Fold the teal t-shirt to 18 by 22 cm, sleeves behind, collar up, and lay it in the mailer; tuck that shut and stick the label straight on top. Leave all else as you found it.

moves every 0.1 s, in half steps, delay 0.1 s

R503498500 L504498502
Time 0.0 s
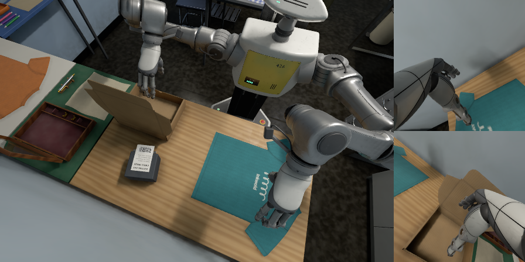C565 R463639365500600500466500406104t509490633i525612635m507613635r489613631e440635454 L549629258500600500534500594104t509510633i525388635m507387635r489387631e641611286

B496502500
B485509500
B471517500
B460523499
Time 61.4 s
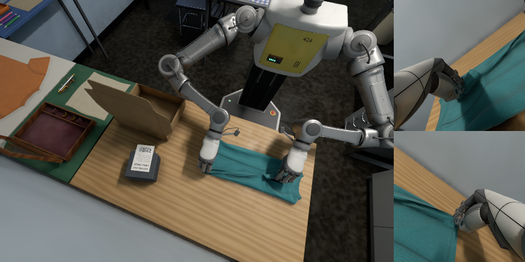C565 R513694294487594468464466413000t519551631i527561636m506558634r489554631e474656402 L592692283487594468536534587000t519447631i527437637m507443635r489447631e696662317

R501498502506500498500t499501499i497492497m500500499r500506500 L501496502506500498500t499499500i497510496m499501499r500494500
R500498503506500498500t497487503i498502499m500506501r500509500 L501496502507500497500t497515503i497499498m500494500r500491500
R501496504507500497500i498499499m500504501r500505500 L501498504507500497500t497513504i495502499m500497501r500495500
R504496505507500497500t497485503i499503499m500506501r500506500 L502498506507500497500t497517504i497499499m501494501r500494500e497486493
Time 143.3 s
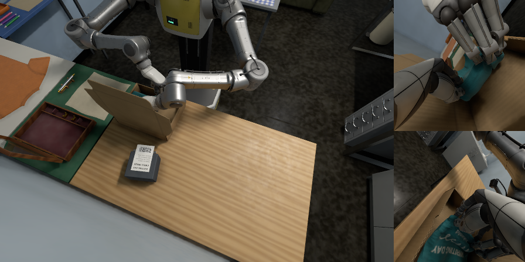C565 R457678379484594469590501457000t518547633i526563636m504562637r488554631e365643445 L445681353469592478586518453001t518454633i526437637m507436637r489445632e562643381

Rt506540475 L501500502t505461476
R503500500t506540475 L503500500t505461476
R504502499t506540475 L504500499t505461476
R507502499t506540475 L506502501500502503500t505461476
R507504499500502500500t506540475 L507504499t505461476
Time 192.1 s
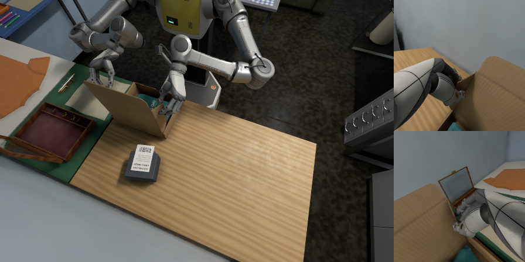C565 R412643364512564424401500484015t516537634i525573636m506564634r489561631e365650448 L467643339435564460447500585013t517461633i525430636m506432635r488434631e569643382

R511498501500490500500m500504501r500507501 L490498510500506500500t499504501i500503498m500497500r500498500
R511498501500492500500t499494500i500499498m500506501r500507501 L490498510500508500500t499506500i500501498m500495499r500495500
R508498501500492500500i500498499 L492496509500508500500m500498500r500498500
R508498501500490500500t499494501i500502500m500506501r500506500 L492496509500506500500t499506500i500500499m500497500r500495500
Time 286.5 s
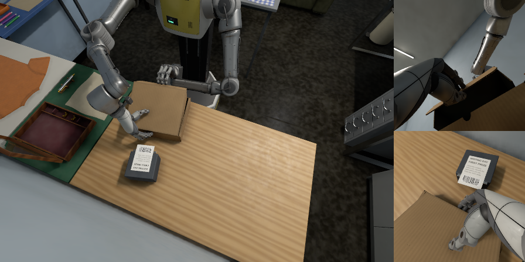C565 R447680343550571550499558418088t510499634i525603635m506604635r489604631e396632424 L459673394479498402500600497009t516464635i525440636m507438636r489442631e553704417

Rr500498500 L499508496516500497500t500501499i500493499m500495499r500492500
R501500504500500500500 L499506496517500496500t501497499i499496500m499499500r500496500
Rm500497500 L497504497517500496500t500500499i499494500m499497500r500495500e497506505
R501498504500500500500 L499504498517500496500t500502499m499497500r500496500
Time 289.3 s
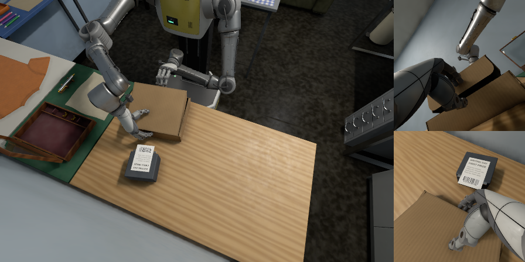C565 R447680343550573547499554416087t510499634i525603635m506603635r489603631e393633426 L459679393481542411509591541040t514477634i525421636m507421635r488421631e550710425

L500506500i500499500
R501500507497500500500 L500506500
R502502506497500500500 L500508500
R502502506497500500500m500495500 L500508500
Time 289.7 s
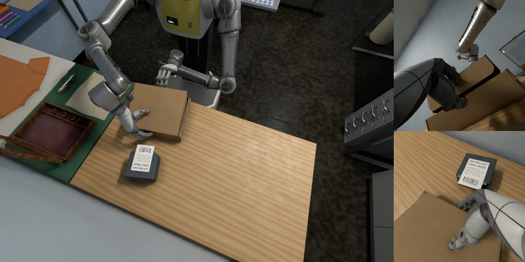C565 R447680343550574545499552414087t510499634i525603635m506603636r488603631e391634427 L459680393481542411509591541039t514477634i525422636m507421635r488421631e550710426

R502500506497500500500 L500508500
R501500507497500500500r501500500 L500510500e502498496
R501500507496500498500e493500503 L500510500i500498500e502498496
R502502506496500498500 L500508500e502498499
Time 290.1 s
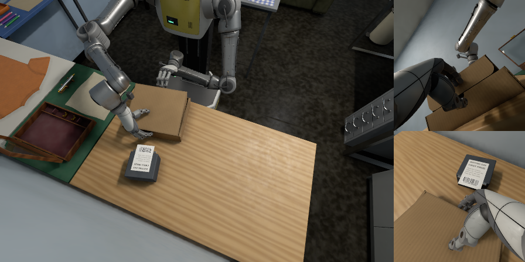C565 R447681343550576542499549413087t510499634i525603635m507603635r489603631e389635428 L459683393481542411509591541039t514477634i525422635m507421635r488421631e551710426

R502500506497500500500m500496500 L500508500e503500500
R502500506496500501500 L500510500e503500500
R502502506 L500510500
R501500507497500500500m500496500 L500508500
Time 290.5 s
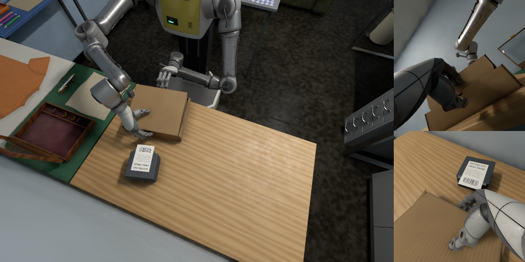C565 R448681344550577539499546411087t510499634i525603635m507602635r489603631e387635429 L459685394481542411510591541040t514477634i525422635m507421635r488421631e552710426

R501500507496498498500 L502508499
R502502506496498498500 L502508499
R502502506497500500500i500499500 L500506500
L500506500
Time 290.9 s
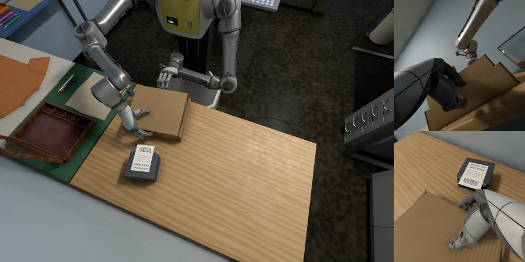C565 R447682344550578537500543410087t510499634i525603635m507603635r489603631e385636430 L459686394481542411510591541039t514477634i525422635m507421635r488421631e552711427

R502500506498500501500
L500502497
hold
R501500504502500499500i500498500
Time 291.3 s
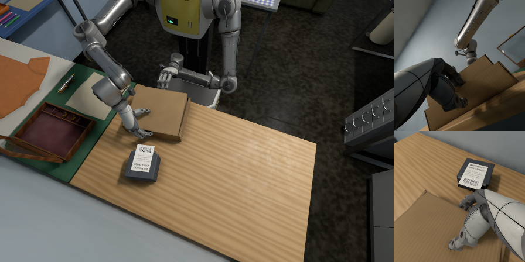C565 R447682344549579536499542409088t510499634i525603635m507603635r489603631e384636431 L459687394481542411510591541039t514477634i525422635m507421635r488421631e553711427

Li500497501
L500500500
R503498503500500500500r499500500 L501500502
L503498503
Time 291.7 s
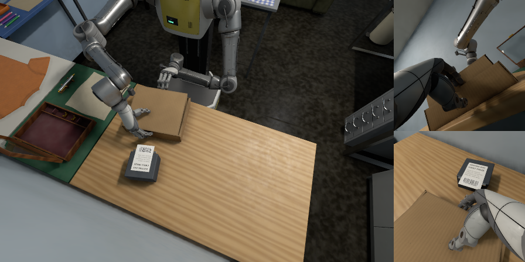C565 R447682344550579536499542409087t510499634i525603635m507603635r489603631e384636431 L459687394481542411510591541039t514477634i525422635m507421635r488421631e553711427

R501500504 L502498506
R501500504500500500500 L503498510
L503496513
R501498504i500501500 L501496514
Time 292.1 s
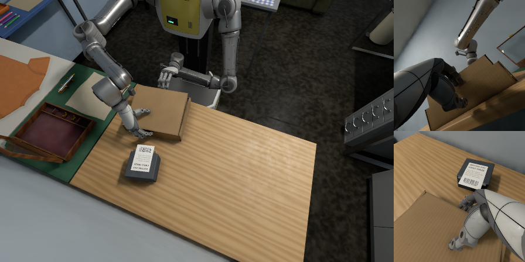C565 R448682344550579535499541409085t510499634i525602635m507600635r488603631e384636431 L460687395481542411510591541040t514477634i525420636m507421635r488421631e553711428

R501498504497500500500m499500500 L502496512i500501500
L502496509i500502499
Rm500501500 L501494507
R500500503498500501500m500501500 L501494504i500501500
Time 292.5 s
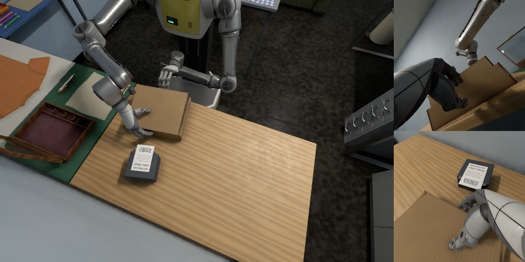C565 R448682344550580534499540408086t510499634i525602635m506600635r488603631e383636431 L460687397481542411510591541040t514477634i525421635m507421635r488421631e552712429

R500500503494500502500m500502500 L501494504
R501500504493500501500 L501492504
R501502504493500501500 L501492504
R501504504493500501500 L500492503
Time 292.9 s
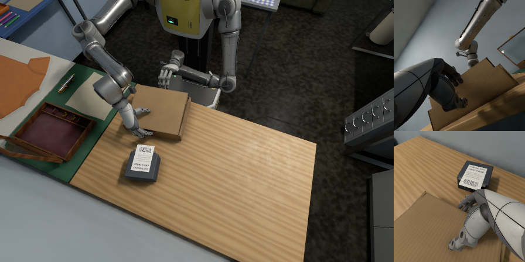C565 R448682344549581532499537407087t510499633i525602635m506602635r488603631e382637432 L460685398481542411509591541040t514477634i525421636m507421635r488421631e552712430

R501504504491498502500 L500492503e494496492
R501504504491500502500t500501501 L501490504
R501504504491500502500 L501490504
R501504504493500501500 L501490504
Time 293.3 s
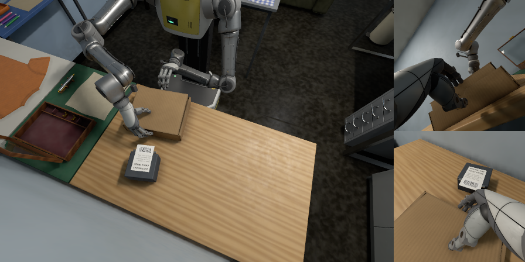C565 R448682345548584527499532405087t510499634i525602635m506602635r488603631e380638433 L460683398481542411509591541040t514477634i525421636m507421635r488421631e551712429

R501502504493500501500t500501500 L501490504
R501502504491500502500 L501492504
R501504504491500502500 L501492504
R501504504493500501500 L501492504
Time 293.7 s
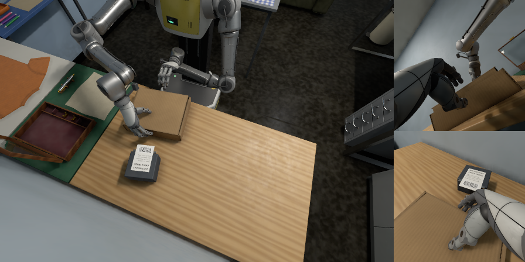C565 R448683345547585523498527404087t510499634i525602635m506602635r488603631e378639435 L460682399481542411510591541040t514477634i525421636m507421635r488421631e550712429

R500502503494500499500 L501494502
R500504503496500501500 L501494502
R500504503496500501500
hold
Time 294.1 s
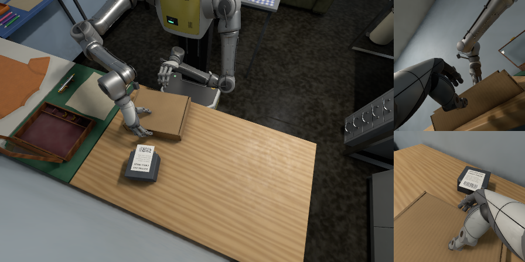C565 R448683345546586521498525403087t510499634i525602635m506602635r488603631e377639435 L460681399481542411509591541040t514477634i525421636m507421635r488421631e550712429

Rt500502500 L500498503
hold
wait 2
R501502502496500501500
hold
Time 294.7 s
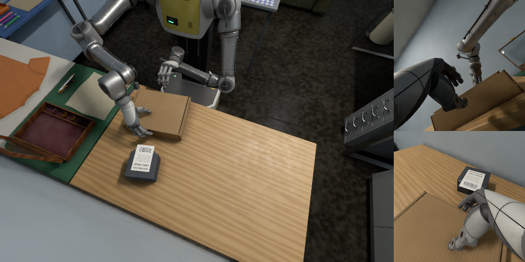C565 R448683345546586520498524403087t510499634i525602635m506602635r488603631e377640435 L460681399481542411509591541040t514477634i525421636m507421635r488421631e550712429

R500502503496500501500
R500504503t500503500
R500504503496500501500
R501504502494500499500
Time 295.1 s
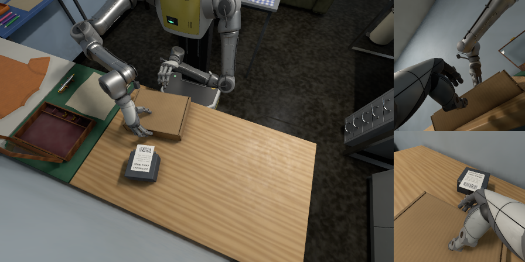C565 R448683345546587519498522403088t510499633i525602635m506602635r488603631e377640436 L460681399481542411509591541040t514477634i525421636m507421635r488421631e550712429

hold
R500502503496498501500t501504501
hold
hold
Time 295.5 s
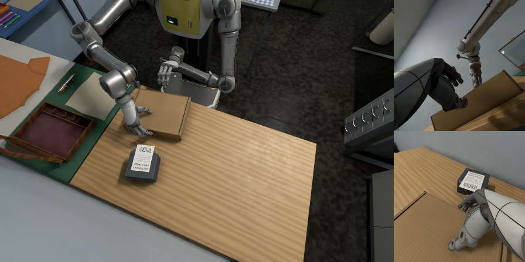C565 R448683345545587517498520402087t510499633i525602635m506602635r488603631e376641436 L460681399481542411509591541040t514477634i525421636m507421635r488421631e550712429

R501502502
Rt501504501
hold
R501500502
R500494500
R499484498
R497476500t500501500 L501498502
R496470501497498500500t500498499i500498500m501499500r500499500
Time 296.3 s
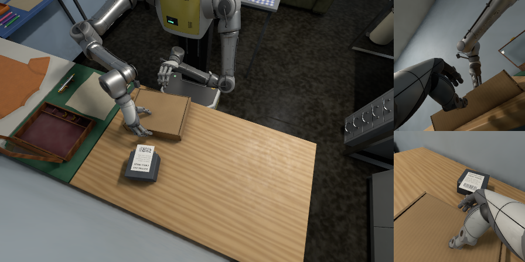C565 R447682344545587517498520402084t511502635i525602635m506602635r488603631e376640436 L460681399481542411510591541040t514477634i525421636m507421635r488421631e550712429

R494468502497494500500t500503500i500496501m500498500
R491466505495488504500t500499499i500498500r500498500
R487466506494482505500t500499500m500499500r500497500
R485468510494478505500t500504500i500497500m500499500r500495500
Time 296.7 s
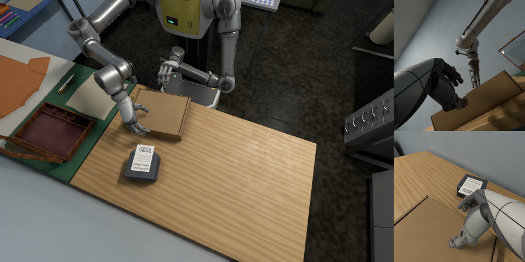C565 R446676345544588517503517402081t511503634i525599636m506600635r488602631e375637436 L460681399481542411509591541040t514477634i525421636m507421635r488421631e550712429

R482472509491476505500t500502500i500499500m500499500r500498500e489480506
R480478511489474506500t501504500i500496500m500495500r500496500
R480486511489474506500t500503500i500496500m500495500
R480490511492472506500t501504500i500495500m500495500r500496500
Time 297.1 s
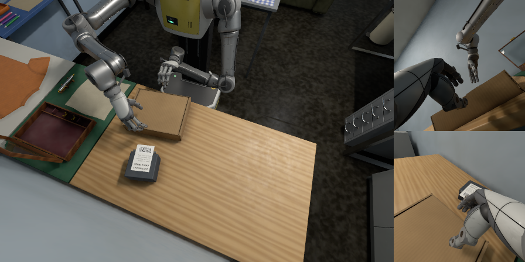C565 R442670346537591518520512403077t511505634i525597635m506598635r488597631e372632438 L460681399481542411509591541040t514477634i525421636m507421635r488421631e550712429

R480490511492472506500i500499500m500499500
R482488512489472506500t500507500i500496500m500498500r500496500
R482490512489472506500t500502500i500497500m500497500
R482492512491472508500t501503500i500495500m500495500r500496500
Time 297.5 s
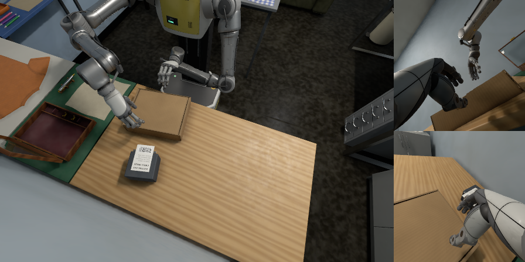C565 R437669348529594518539506408068t512510634i525593635m506594635r488593631e370632439 L460681399481542411509591541040t514477634i525421636m507421635r488421631e550712429

R482492512491474508500i500499500m500499500
R480492513489474506500t500507500i500497500m500499500r500497500
R480492513491472505500t500502500m500497500
R480492513492472506500t500503500i500496500m500495500r500496500
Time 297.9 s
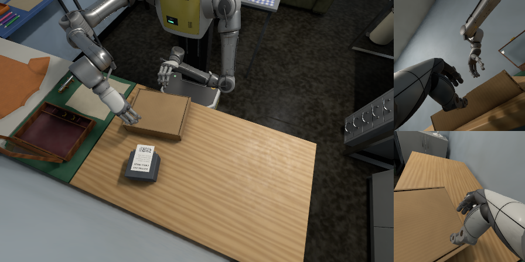C565 R432667351520597516559501419058t513515634i525588635m506591635r488588631e368631441 L460681399481542411509591541040t514477634i525421636m507421635r488421631e550712429

R480494513491472508500i500497500m500495500
R478494515491472508500t501503500i500496500m500495500r500496500
R480494516489472506500t500503500i500498500m500499500
R480494516489472506500t500501500m500499500r500499500
